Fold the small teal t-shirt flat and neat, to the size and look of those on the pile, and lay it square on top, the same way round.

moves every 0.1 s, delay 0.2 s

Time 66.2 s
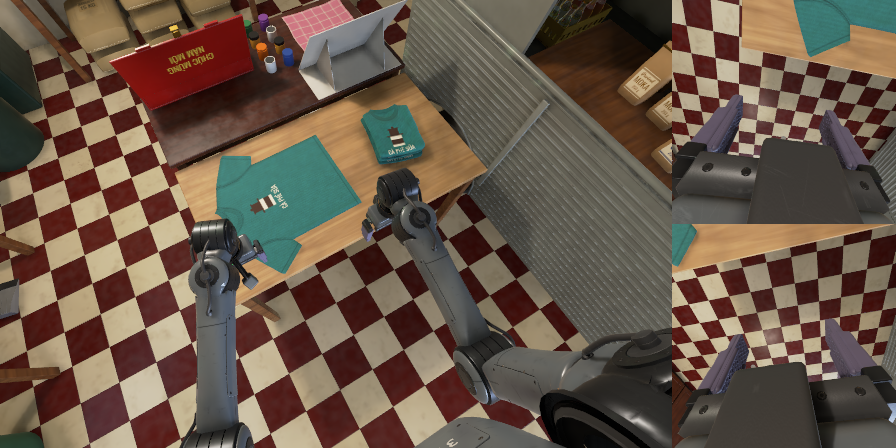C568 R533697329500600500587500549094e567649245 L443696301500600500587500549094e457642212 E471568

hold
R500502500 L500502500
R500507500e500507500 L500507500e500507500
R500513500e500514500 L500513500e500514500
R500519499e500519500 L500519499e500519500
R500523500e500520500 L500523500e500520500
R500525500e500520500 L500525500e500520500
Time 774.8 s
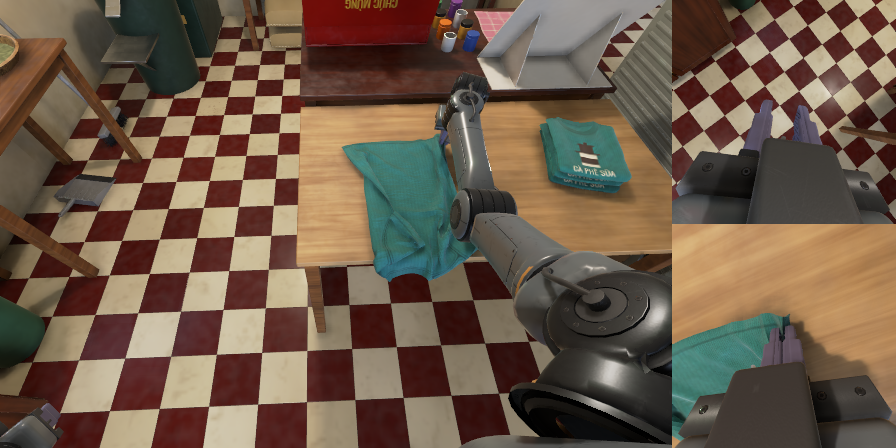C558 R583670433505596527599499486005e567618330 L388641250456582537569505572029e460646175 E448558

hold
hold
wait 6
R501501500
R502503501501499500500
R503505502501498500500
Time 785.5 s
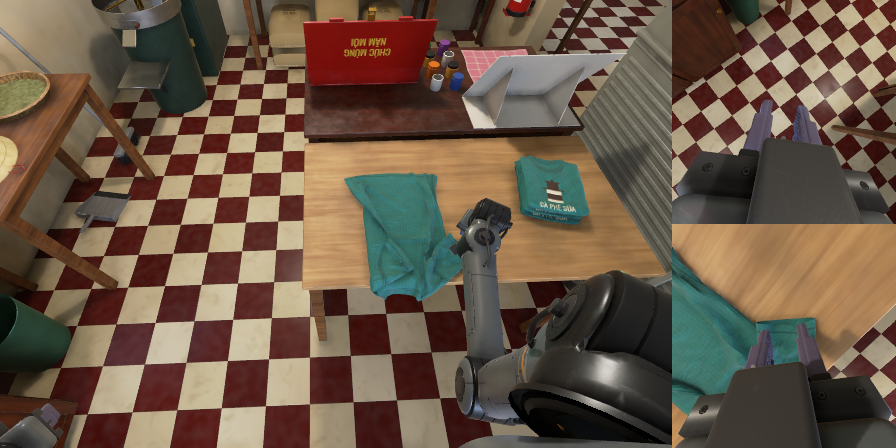C558 R600699367519593532580505440031e566651263 L388641250456582537569505572029e460647175 E448558

R502501498499487500500
R503501499499485500500
R504502500499483499500
R503503499498483499500
R503504498498483499500
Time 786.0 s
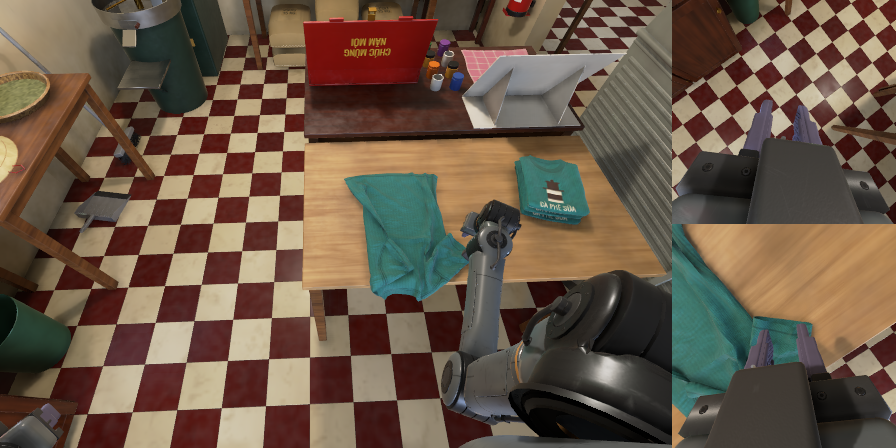C558 R601700367512593534592503461031e559651265 L388641250456582537569505572029e460647175 E448558

R503504499499482499500
R502505499498482499503
R502505499498483500500
R503505499499483500500
R502506498499483499500
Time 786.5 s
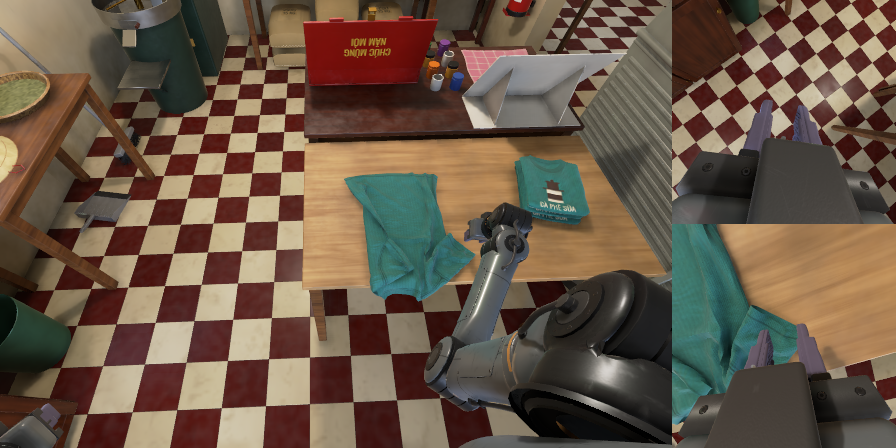C558 R602703366502594533600500495031e554651271 L388641250456582537569505572029e460647175 E448558

R501506498498482499500
R502506499498482499500
R502506500498483499500
R501508498498483499500
R501508498498483500500 L500500500
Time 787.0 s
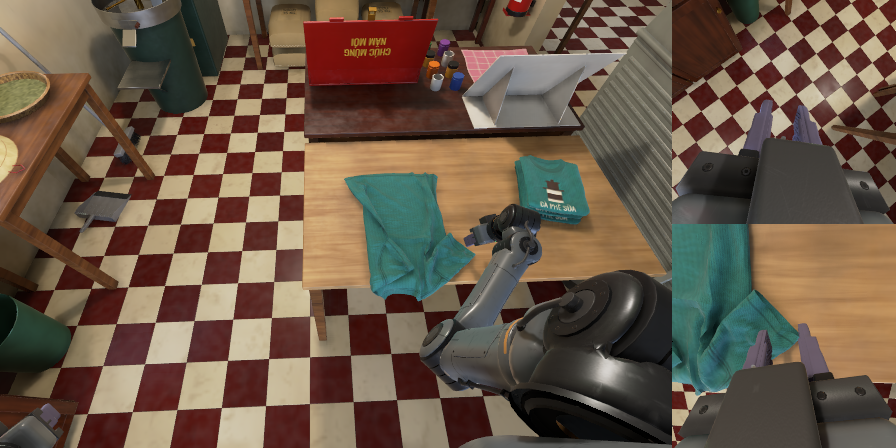C558 R603706365492595529596499529034e555650278 L388641250456582537569505572029e460647175 E448558

R501508498499483500500
R500507500499482499503
R500508499498482499500
R500509498498484499500
R500509499499489500500
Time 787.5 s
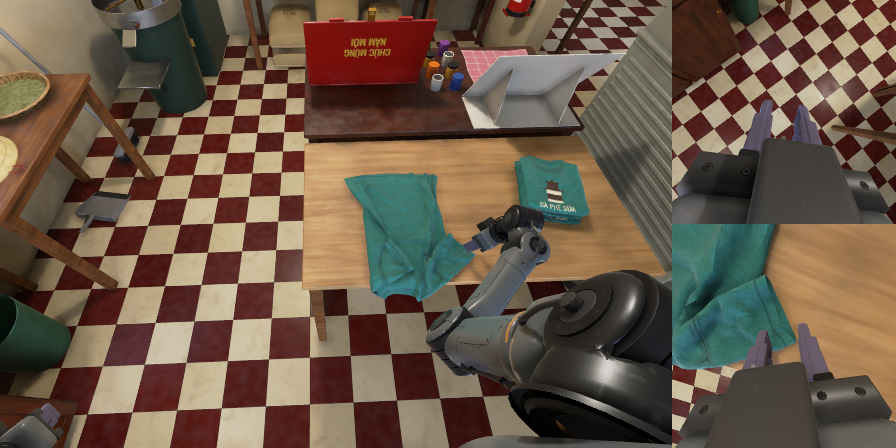C558 R604710364485596522580499559034e560649284 L388641250456582537569505572029e460646175 E448558

R500510499500495500500
R500511500
R500511500
R500509500500500500500
R500507500
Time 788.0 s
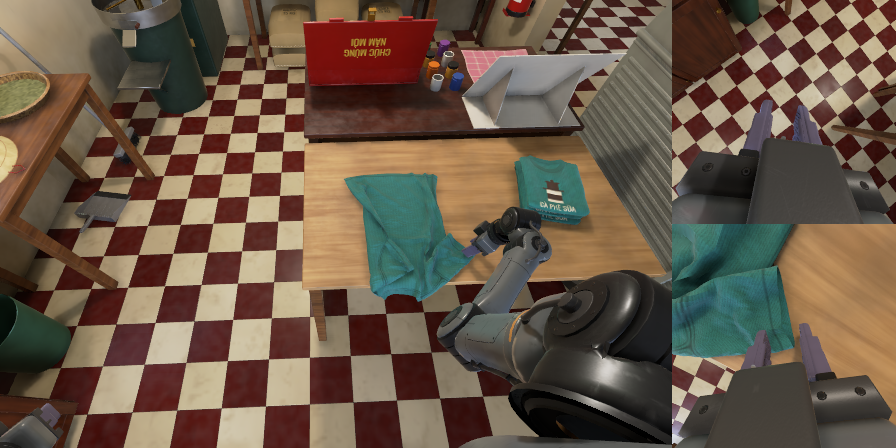C558 R603716364482597519571500570037e564649283 L388641250456582537569505572029e460646175 E448558

R500506500
R500504500500500500494
R499502499
R498500499500500500490
R498500498
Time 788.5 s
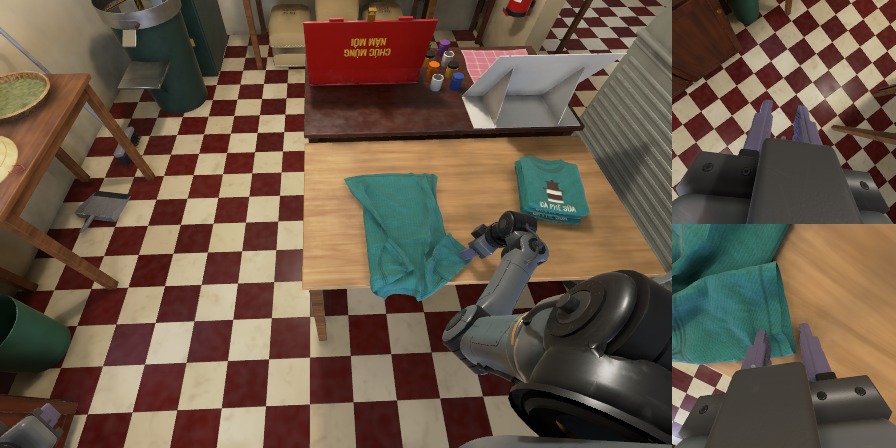C558 R604720364482597518571500570037e565649283 L388641250456582537569505572029e460646175 E448558

R498500498500500500491
R498500498
R498500498500500500495
hold
R499500499500500500495
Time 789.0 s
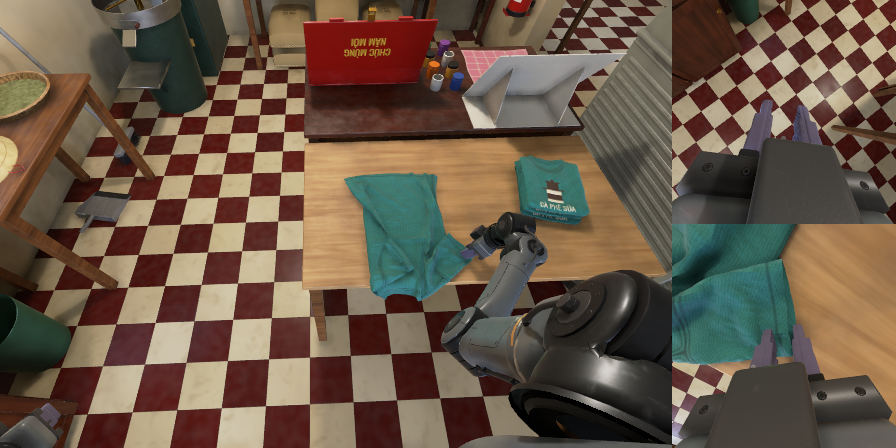C558 R602720363482597518571500570018e564649282 L388641250456582537569505572029e460646175 E448558

R498500498
R497500498500500500494
R497500497500500500494
R497500497500500500495
hold
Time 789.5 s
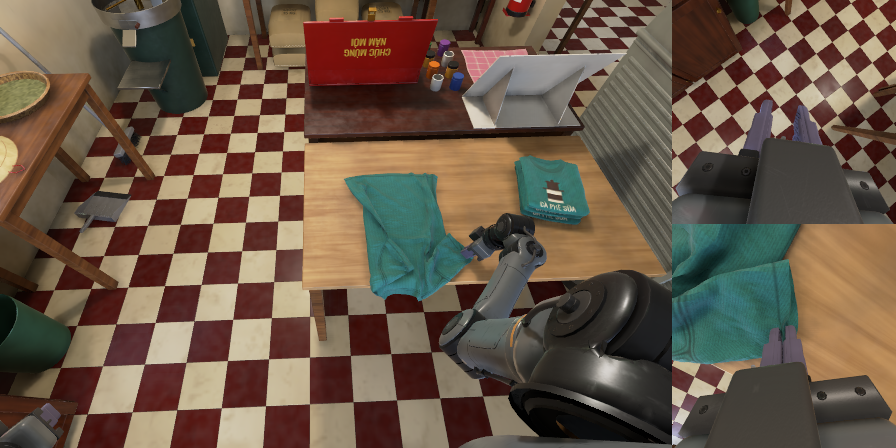C558 R601719362482597519571500570004e563650281 L388641250456582537569505572029e460646175 E448558

hold
hold
hold
R502498497500501500500
R504496494501503500500
R505494490502505499500
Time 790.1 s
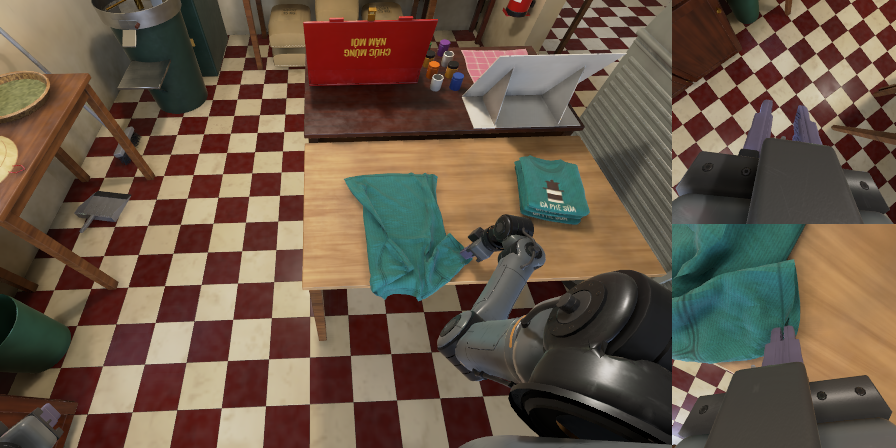C558 R601719361482597519572500570003e562650280 L388641250456582537569505572029e460646175 E448558

R506493488503506499500
R507494487503507499500
R507495488503507499500
R506495489503507499500
R505496490503507499500
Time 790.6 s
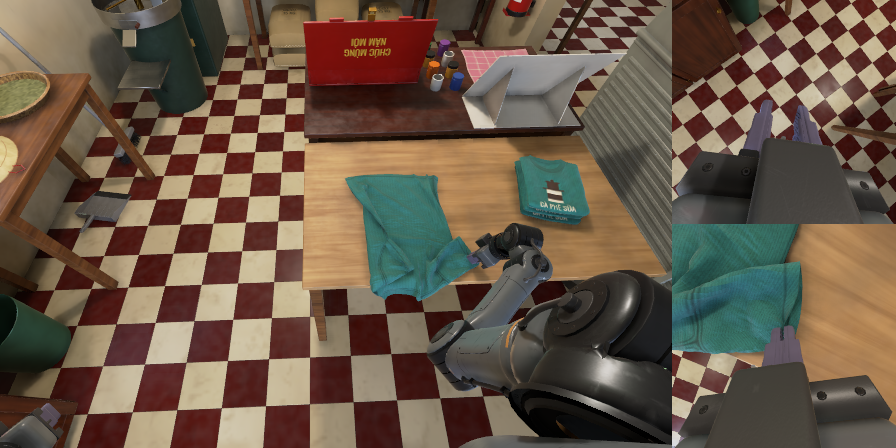C558 R605716355486596525579495561003e556650275 L388641250456582537569505572029e460646175 E448558

R505497490503507499500
R505497491503506498500
R504498493503505498500
R503499495502504499500
hold
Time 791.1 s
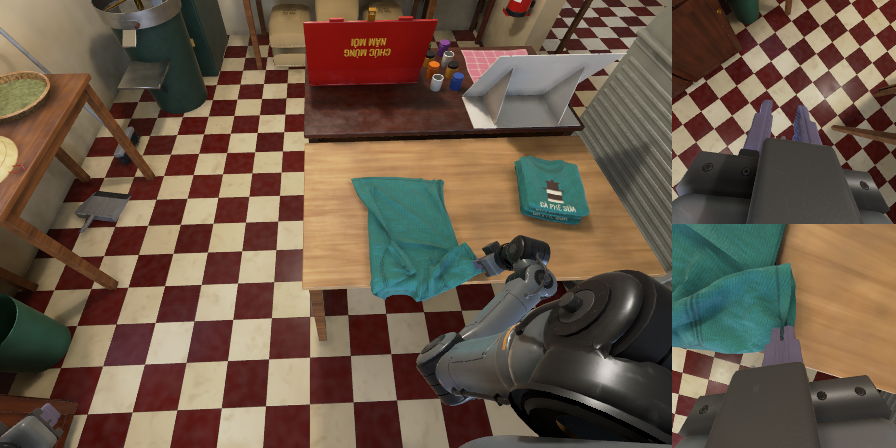C558 R607714349492594532586490551003e551650270 L388641250456582537569505572029e460646175 E448558

hold
R500500500
hold
hold
hold
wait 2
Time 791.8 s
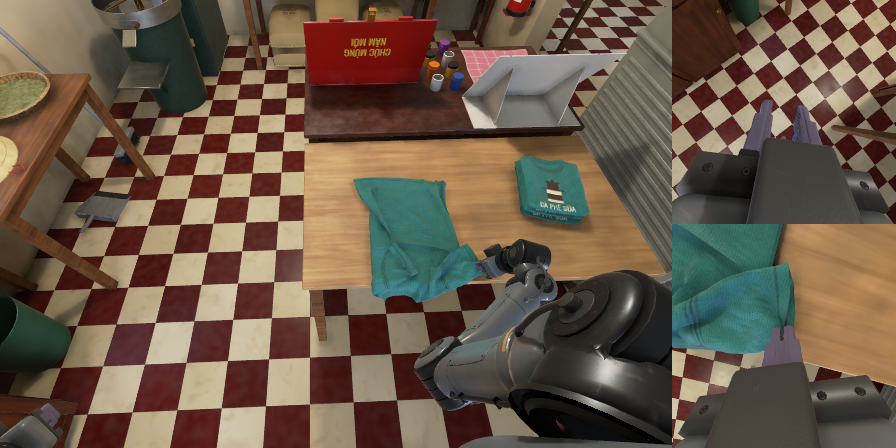C558 R607714349493594533587489549003e551650269 L388641250456582537569505572029e460646175 E448558

Re507501497
R501500500e517502491
Re524503488
Re526502487
Re528501486
Re531499485
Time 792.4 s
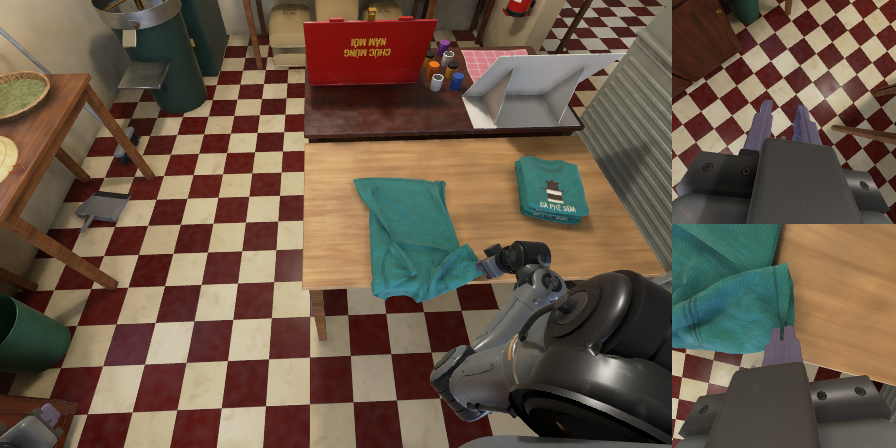C558 R608714349493594533587489549003e560651264 L388641250456582537569505572029e460646175 E448558

Re533498485
Re535496485
Re537493485
Re539490486
Re539488488
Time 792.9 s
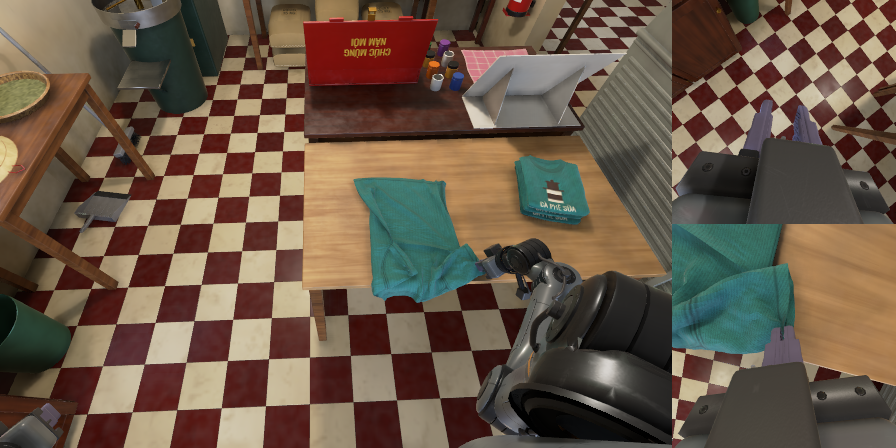C558 R608714349493594533587489549003e579650255 L388641250456582537569505572029e460646175 E448558

Re540486490
Re541484492
Re540481495
R499499500e532483497
R497497500501502501500e517490497
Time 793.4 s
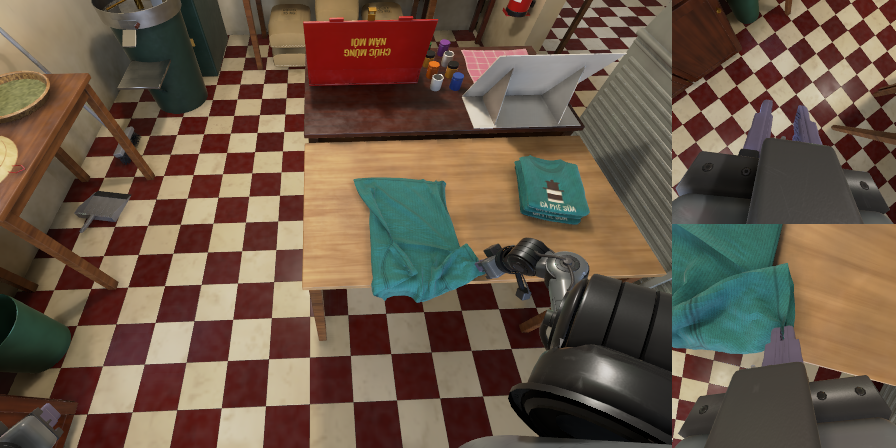C558 R608714349493594533587489549003e602641251 L388641250456582537569505572029e460646175 E448558

R495494501501504501500e504497496
R493491500501504500500
R491489501502505501500
R489487501502507501500
R486486501502508501500
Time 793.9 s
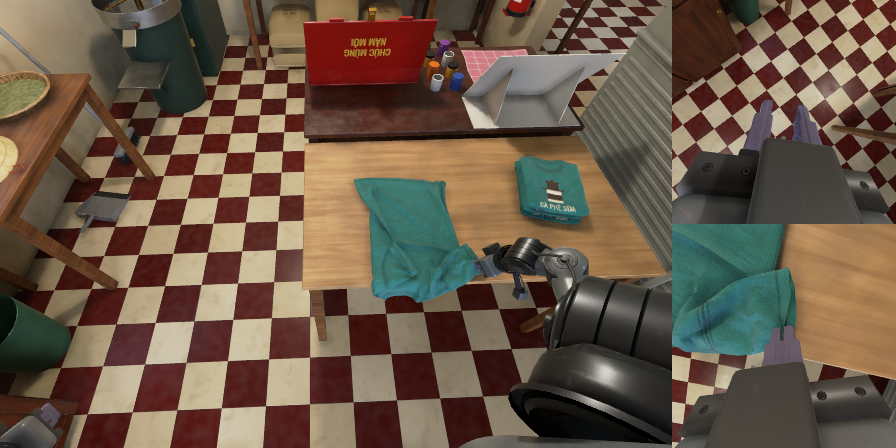C558 R604710349494593536590489543003e605639248 L388641250456582537569505572029e460646175 E448558

R484484502502510502500
R482484502502510502500
R481484502503510502500
R481485502503510503500
R480485502502510504500
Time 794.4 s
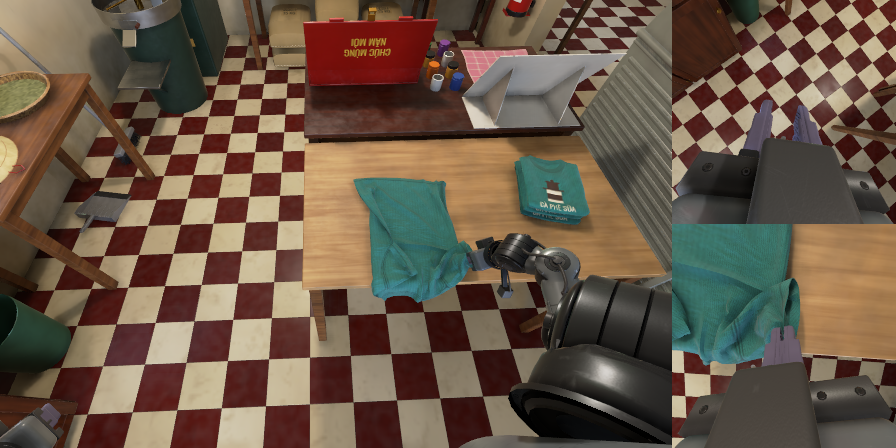C558 R595701350498592540596491526003e597642244 L388641250456582537569505572029e460647175 E448558

R480485502501509504500
R480485502501509504500
R480486502501509504500
R479488502501509505500
R478490502501509505500
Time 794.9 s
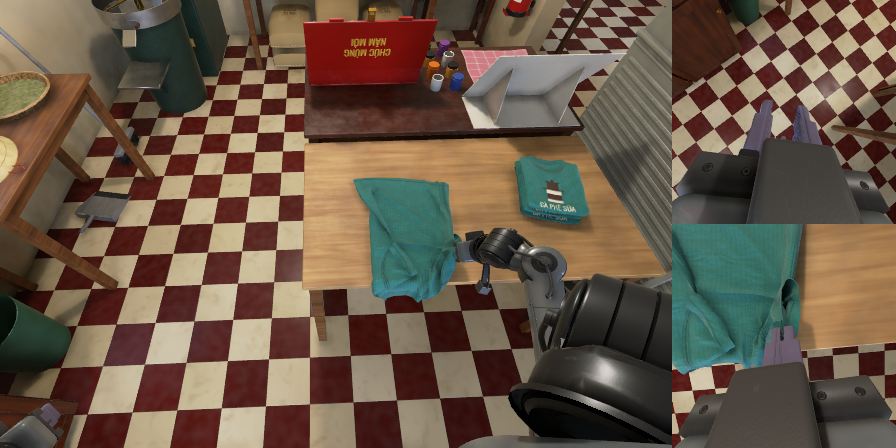C558 R584693351499590543600498508003e588646244 L388641250456582537569505572029e460646175 E448558

R478493502501509504500
R479497502501509504500
R479501502501509504500
R479504501501510504500
R479508501501510504500
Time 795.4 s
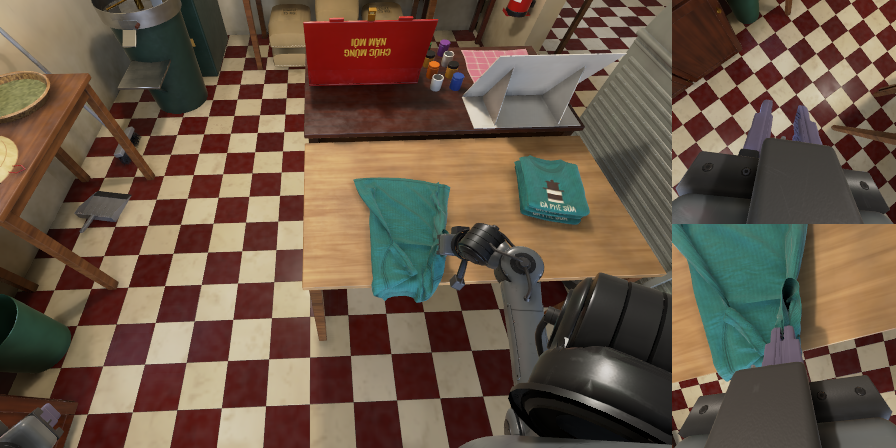C558 R572690352499589545599506490003e581647242 L388641250456582537569505572029e460646175 E448558

R479511501501510503500
R479514501500510503500
R480515501500510504500
R479515501500510504500
R481515500500509503500
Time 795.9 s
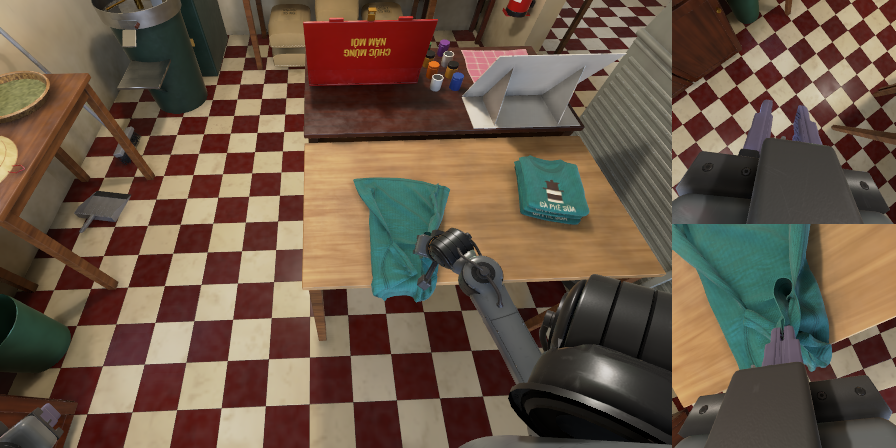C558 R560697353501589545595513471003e592644244 L388641250456582537569505572029e460646175 E448558

R483516500500509502500
R485515500500508502500
R487513501499507502500
R489512501499506502500
R491511501500505501500
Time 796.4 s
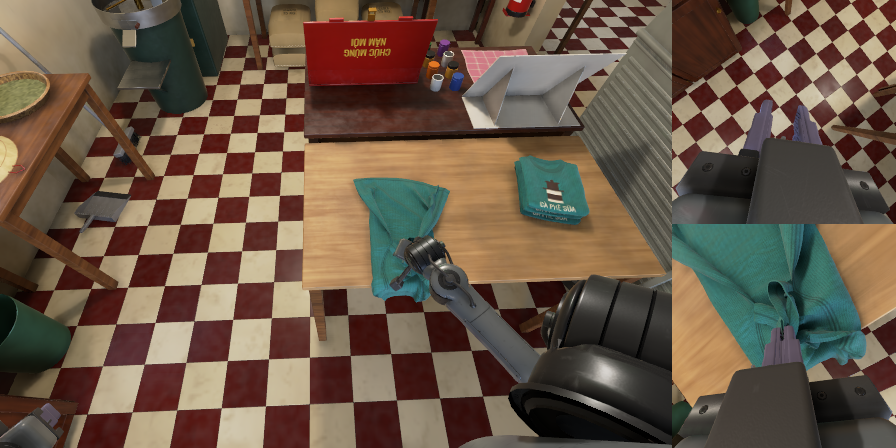C558 R551705353505590544588517456003e595644252 L388641250456582537569505572029e460646175 E448558

R493509500500504501500
R495506500500503501500
R496503500
hold
hold
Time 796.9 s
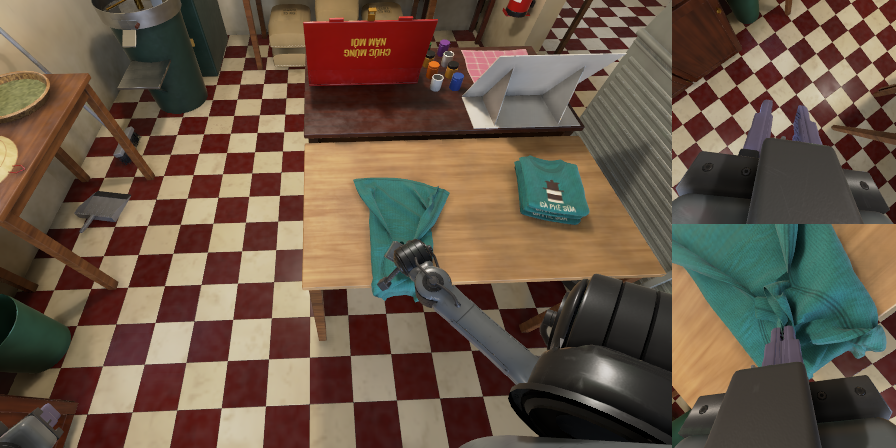C558 R547709353506590544585518451003e594645256 L388641250456582537569505572029e460646175 E448558

hold
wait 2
R497502501500501501500
R494503502500502501500
R492504503500502501500
R491504503500503501500
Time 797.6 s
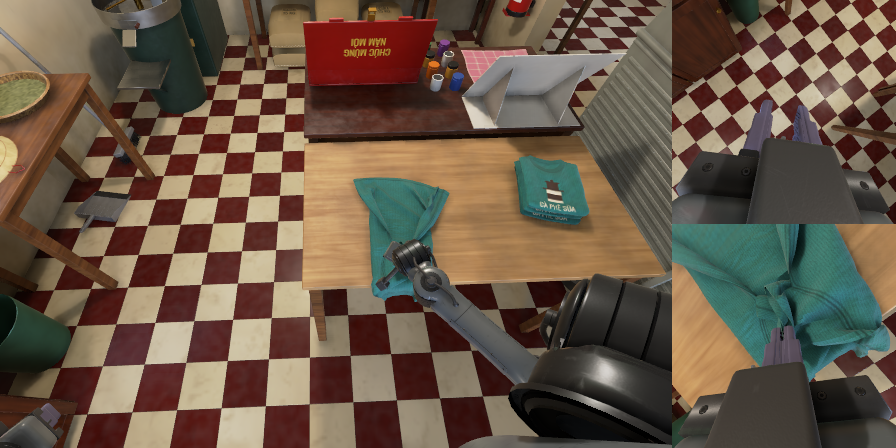C558 R546710353506590544584519450003e593646256 L388641250456582537569505572029e460646175 E448558

R492506502
R494506502500502501500
R495507501
R496508500
R498506500
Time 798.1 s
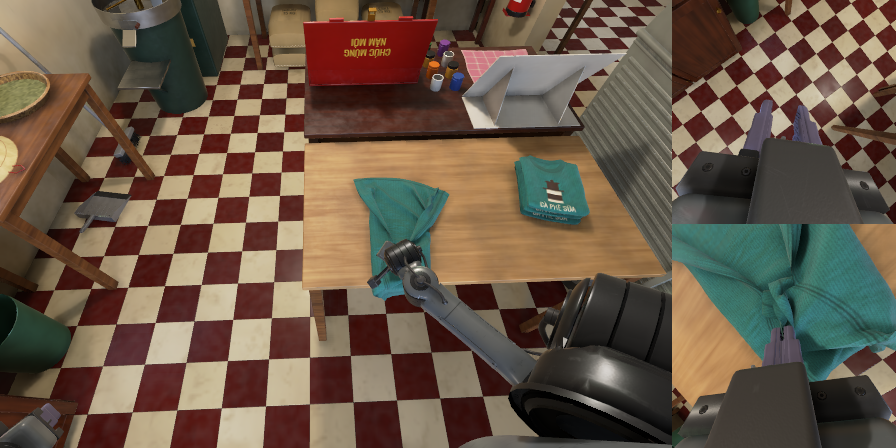C558 R542713355506590543582520446003e590647259 L388641250456582537569505572029e460646175 E448558

R500504500500500500510
R499502500
R497500500500500500519
R496498500
R496498500500500500525
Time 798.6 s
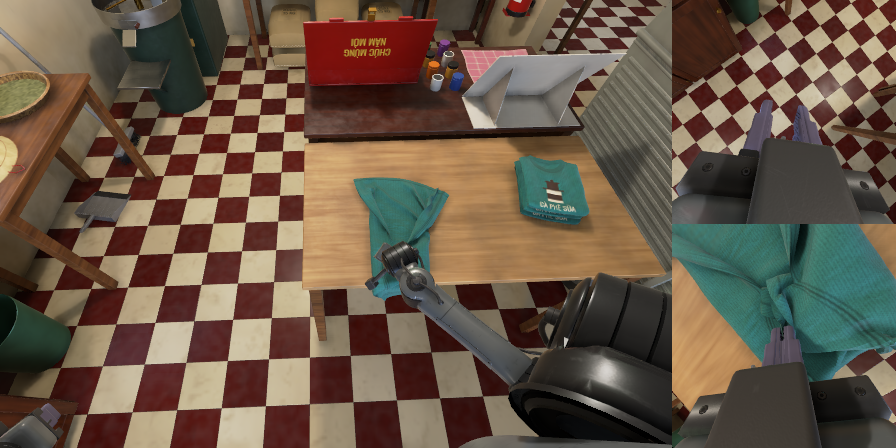C558 R541715355506590543582520447003e590647260 L388641250456582537569505572029e460646175 E448558

R496498500
R497498500
R497498500
R497498500
R498499500
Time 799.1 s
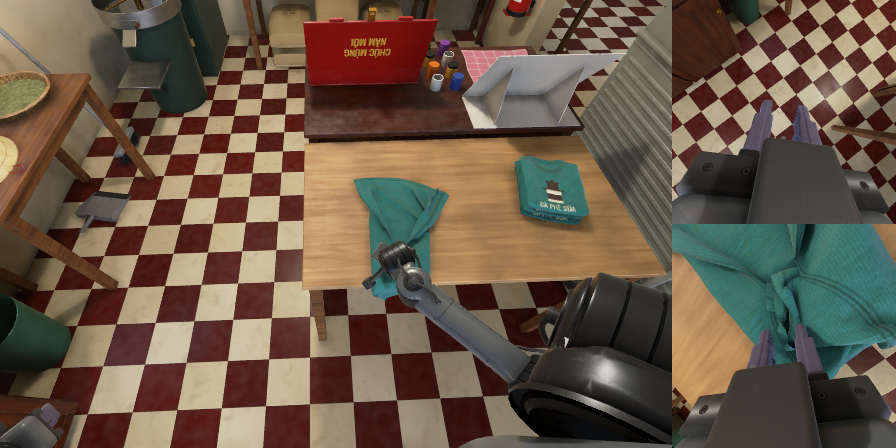C558 R539714354506590543582520447028e590647261 L388641250456582537569505572029e460647175 E448558

hold
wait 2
R499498500
R499495499
R498492498
R498489498
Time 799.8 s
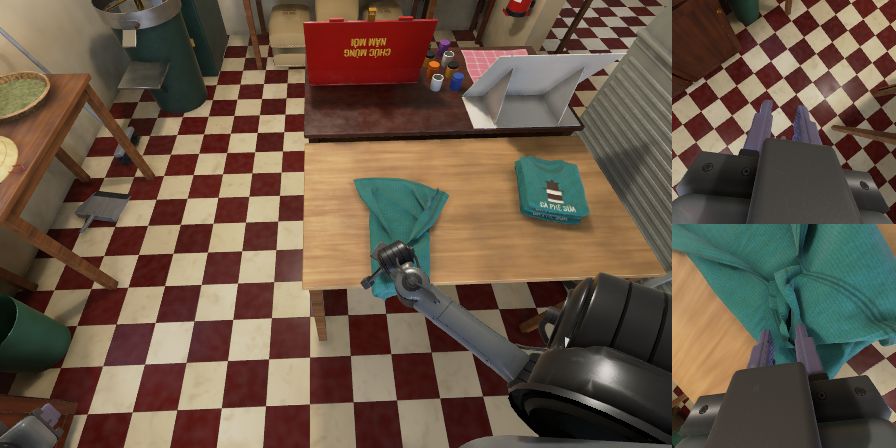C558 R539713354506590543582520447028e590647261 L388641250456582537569505572029e460647175 E448558

R499486499501500500500
R499485500
R500485500501500500500
R501484500501500499500
R506484504501500498500
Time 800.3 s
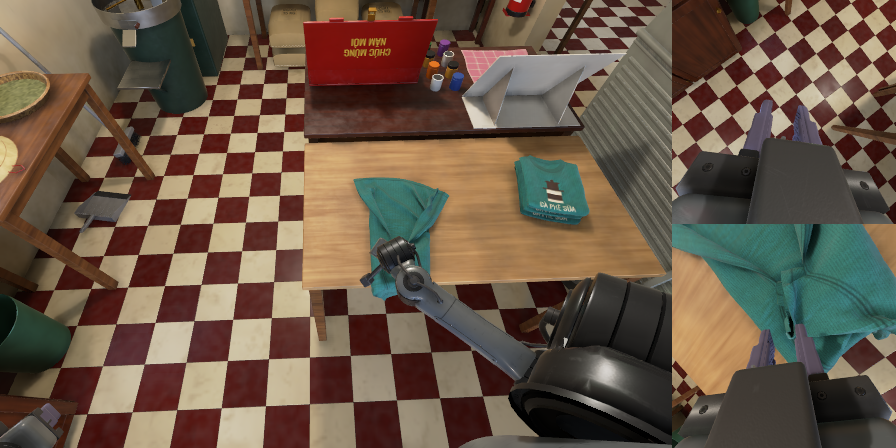C558 R538705354506589545582521447028e593646263 L388641250456582537569505572029e460647175 E448558

R513484509502499497503
R521485514502499497500
R528485518502500497500e503499494
R532486522501499497500e498501491
R535487525501499497500e492504490
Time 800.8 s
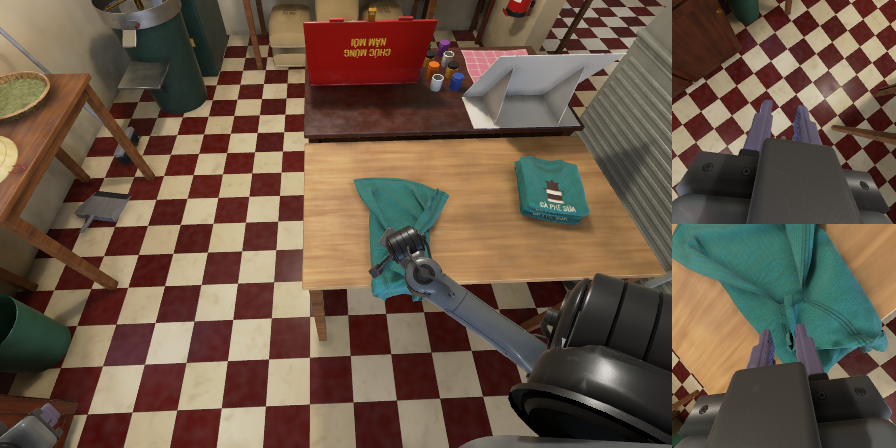C558 R547697360510587548584519448031e597644264 L388641250456582537569505572029e460646175 E448558

R538488527502500497500
R537491527502500497500
R535495527502499497500
R533497527502499496503
R532499527502500496500
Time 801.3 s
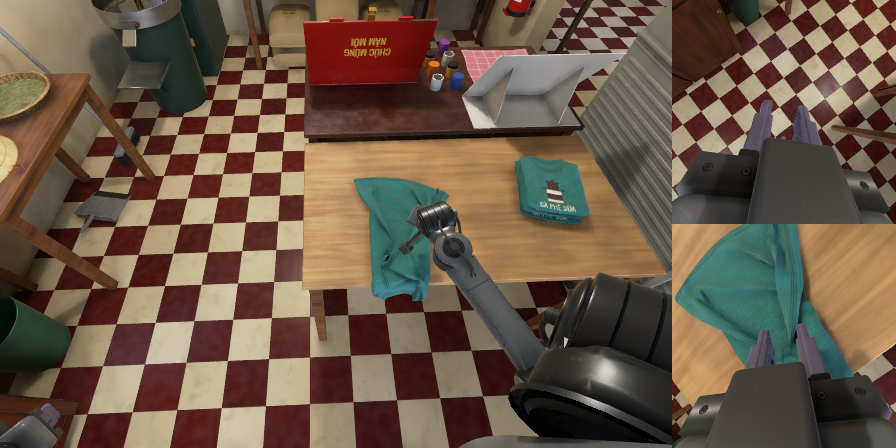C558 R567691374514585550585515450031e590647262 L388641250456582537569505572029e460646175 E448558

R531500528502500496504
R529502527502500496500
R527502527502500496500e507496520
R523503523501499496500e507495519
R519503519501499497500e504496516
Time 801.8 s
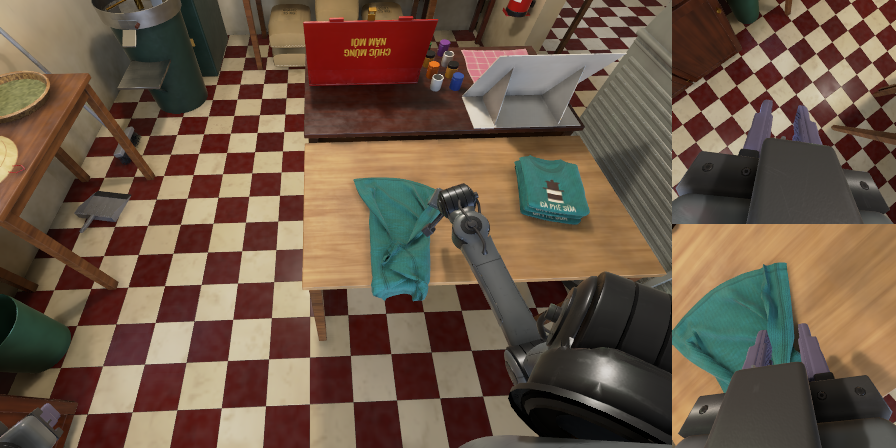C558 R584692389520582553587510451035e590646272 L388641250456582537569505572029e460646175 E448558

R513503514501500498500
R509503510
R505501505
R502500501
hold
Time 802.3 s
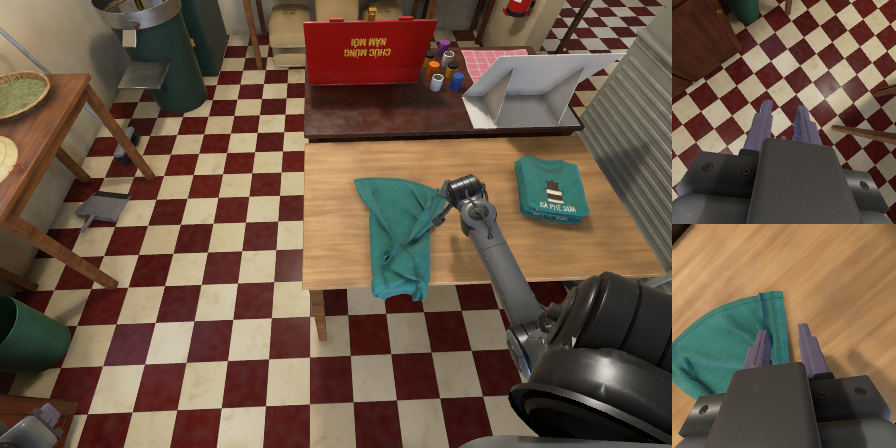C558 R591693397523581554587508452035e591645277 L388641250456582537569505572029e460646175 E448558

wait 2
L500501500
Re501503500 L500503500e499503500
Re501506500 L500506500e499506500
R500499500e501509500 L500508500e499509500
Re500510500 L500510500e500510500
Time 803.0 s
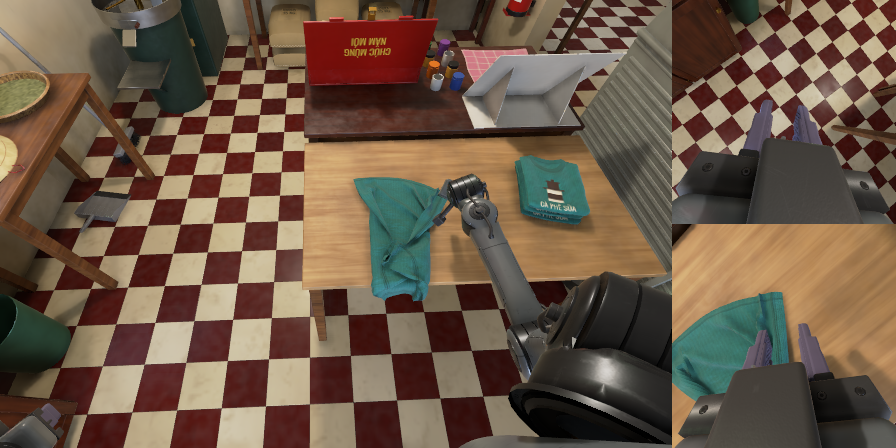C558 R591692397523581554587508452035e592645277 L388641250456582537569505572029e460646175 E448558

Re499512500 L500512500e500512500
Re499514500 L500513500e500514500
R500499500e498517501 L500515500e499516500
Re498518501 L500517500e499517500
Re497519502 L500518500e500519500
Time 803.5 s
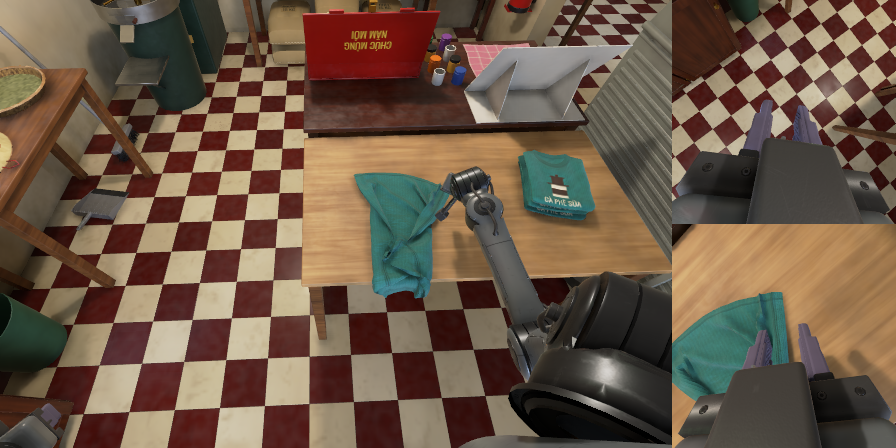C558 R591684397523581554587508452035e591645277 L388641250456582537569505572029e460646175 E448558

Re497520502 L500519500e500520500
Re496521503 L500520500e500520500
Re496521503 L500521500e501520500
Re496521504 L500522500e501520500
Re495521504 L500522500e501520500
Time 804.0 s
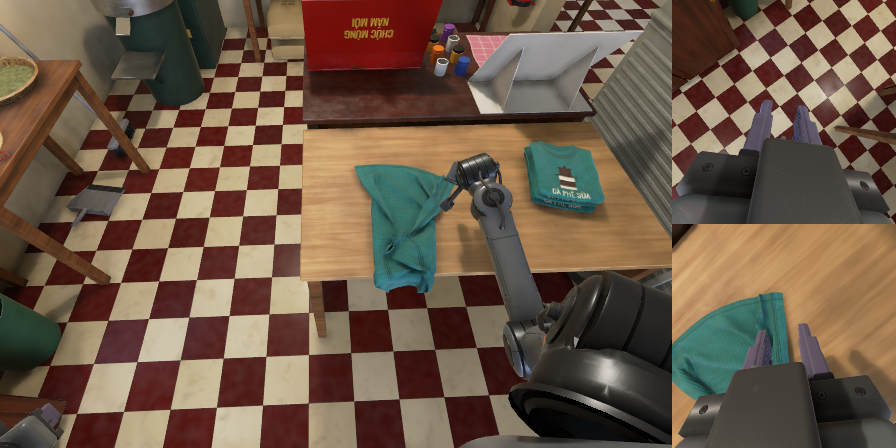C558 R590673397522581554587508452035e589646279 L388641250456582537569505572029e460647175 E448558

Re495520505 L500521500e501520500
Re495520505 L500521500e501520500
Re494520506 L500521500e500520500
Re494520506 L500520500e500520500
Re495520507 L500518500e499519500
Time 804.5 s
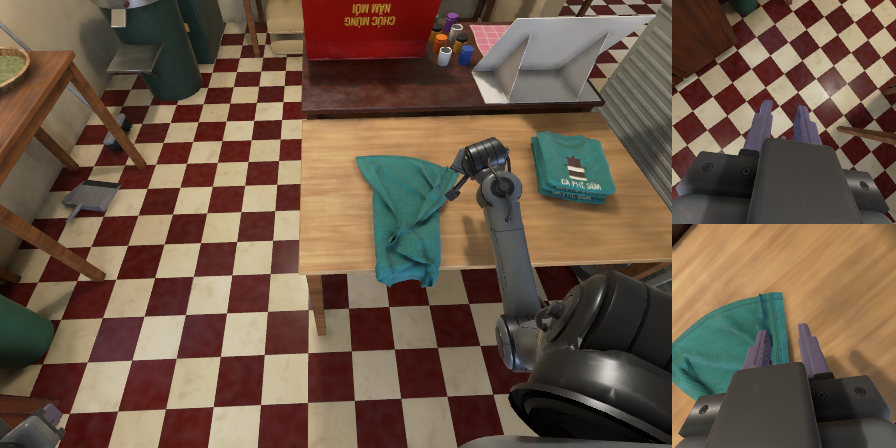C558 R590662397522581554587508452035e586646281 L388642250456582537569505572029e461647175 E448558

Re494520508 L500517500e498519500
Re495519507 L500515500e497519500
Re496516506 L500513500e498516500
R499501500e498512505 L500511500e499512500
Re499509505 L500510500e500510500
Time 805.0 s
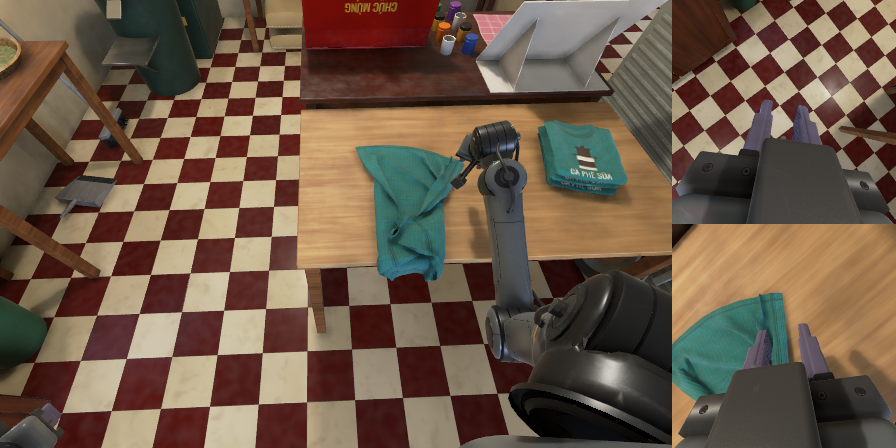C558 R590652397522581554587508452035e583646285 L388641250456582537569505572029e460646175 E448558

Re499507504 L500508500e500508500
R501501500 L500506500e500505500
Le501503500
R500501500
hold
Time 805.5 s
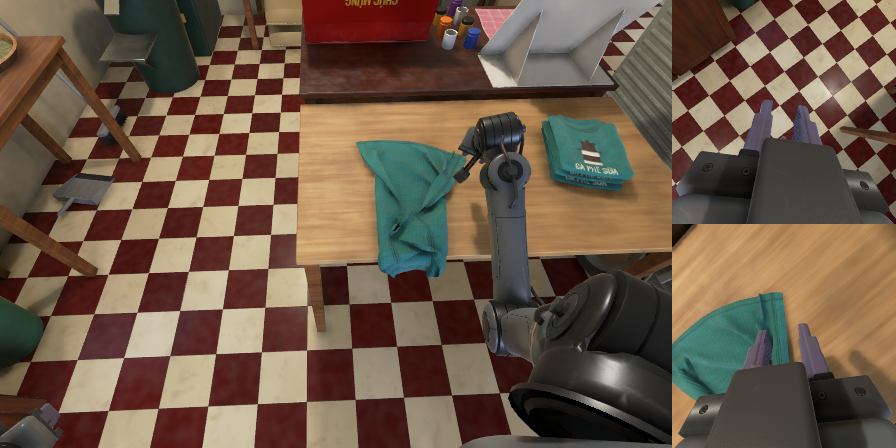C558 R591648397523581554587508452035e582646287 L388640250456582537569505572029e460646175 E448558

hold
R500502503499500500500
R501504506498500501500
R502505511496500501500
R502506514495500502500
R502508517494500503500
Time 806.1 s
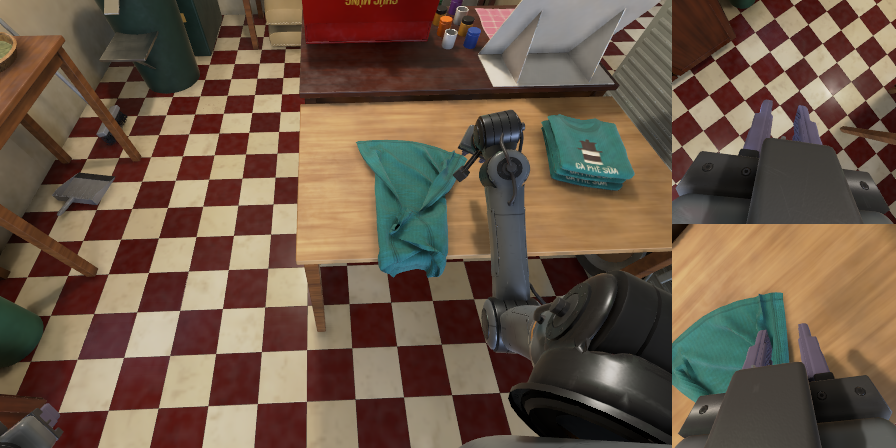C558 R591649399522583552587508451035e581645291 L388640250456582537569505572029e460646175 E448558

R502511519492500503497
R502511519491500503500
R503511518491500503500
R503512516492500504500
R502512515492500504497
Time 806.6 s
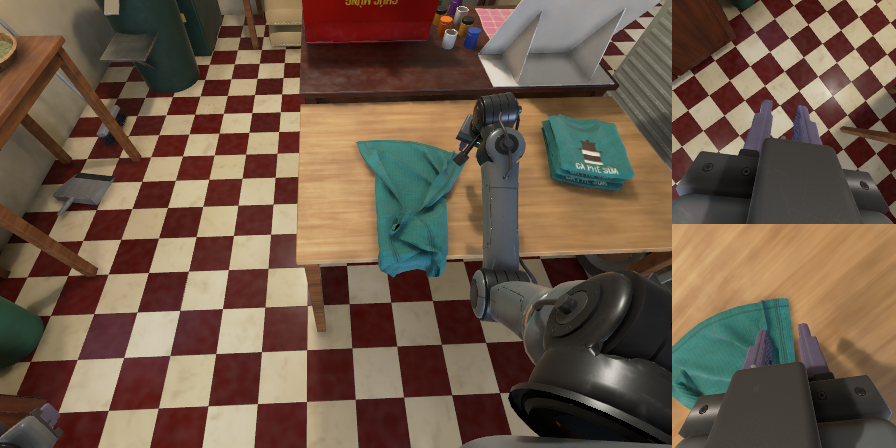C558 R592654408517590539587505450034e577639305 L388640250456582537569505572029e460646175 E448558

R501512513491501503500
R501512512491501503500
R501512509492500503500
R501512507492500503497
R500513505491500504500
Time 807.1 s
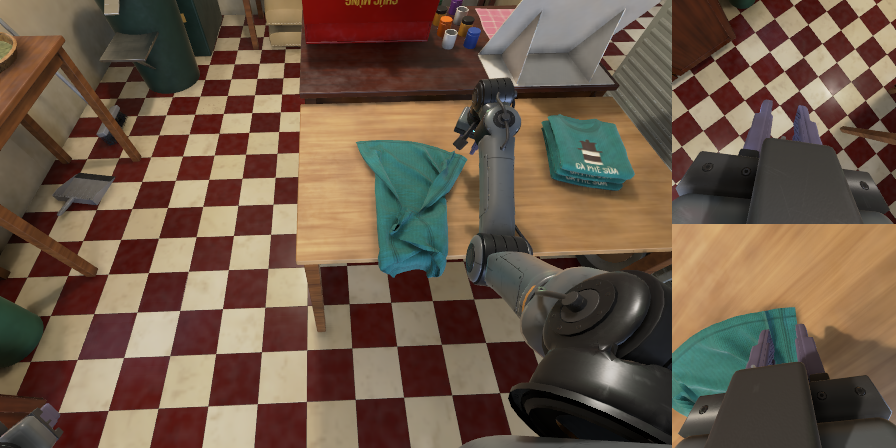C558 R593661416511597523586502449029e576630317 L388640250456582537569505572029e460646175 E448558

R500512503492500504500
R500512501494500503500
R500513499495500501500
R500513499
R500513500
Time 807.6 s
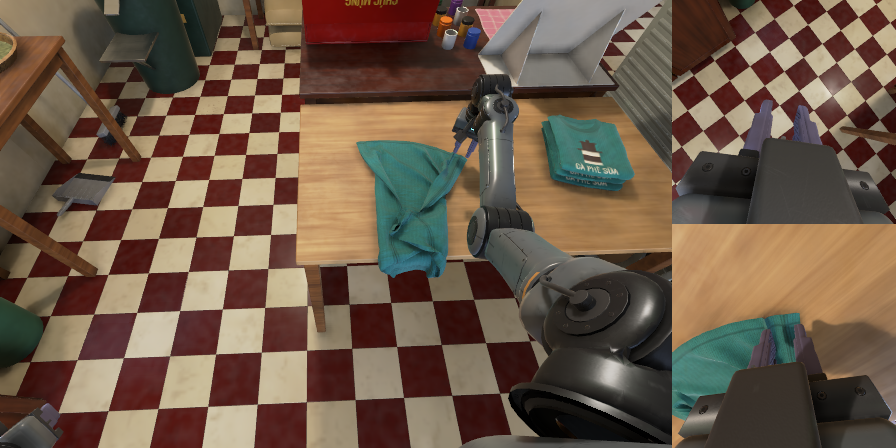C558 R593668418505599509586500449026e576623325 L388641250456582537569505572029e460646175 E448558

R500511500
R500509500
R500507500
R500505500
R500502500500500501497
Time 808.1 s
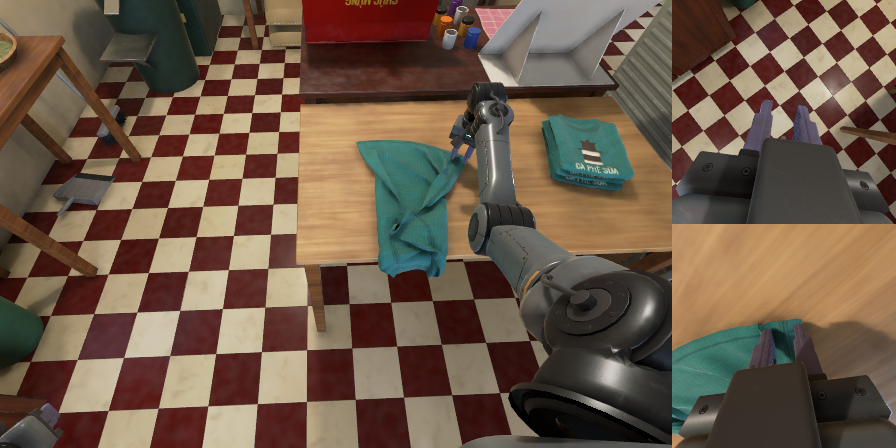C558 R593674418505600508586499449026e576623324 L388641250456582537569505572029e460646175 E448558

hold
R500500500500500500500
R500501500500500500505
hold
R500500500
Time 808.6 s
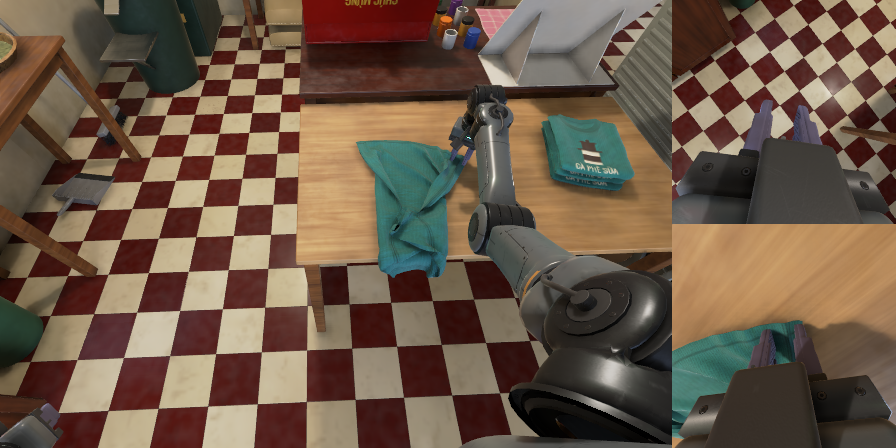C558 R593675418504600508586500449024e576623325 L388641250456582537569505572029e460646175 E448558

hold
R500500500500500499497
hold
R500501500
R500501500500500500497
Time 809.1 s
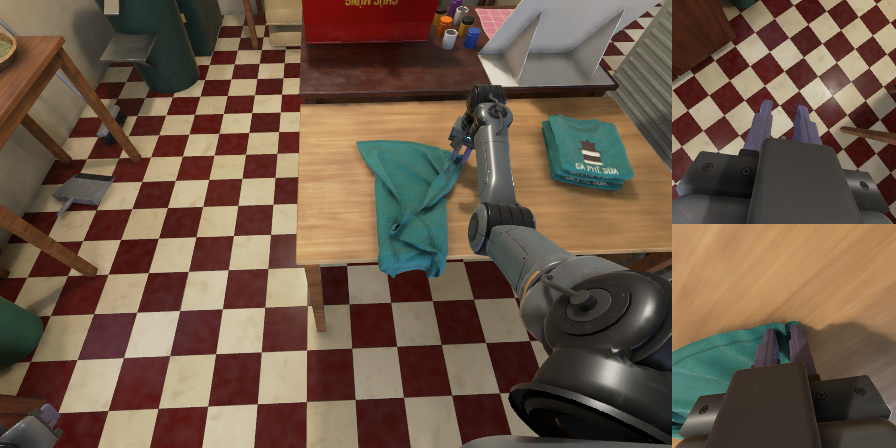C558 R593675418505600507586499449018e576623325 L388641250456582537569505572029e460646175 E448558

hold
R500501500500500500497
hold
R500500500500500500494
R500500499500500500494
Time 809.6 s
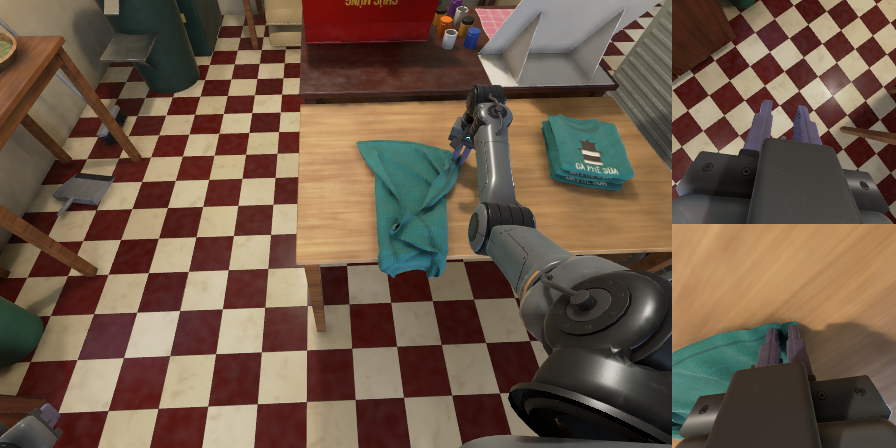C558 R593675418505600507586499449012e576623325 L388641250456582537569505572029e460646175 E448558

hold
R500501500
hold
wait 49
R500499501501499500500
R500498503501498500500
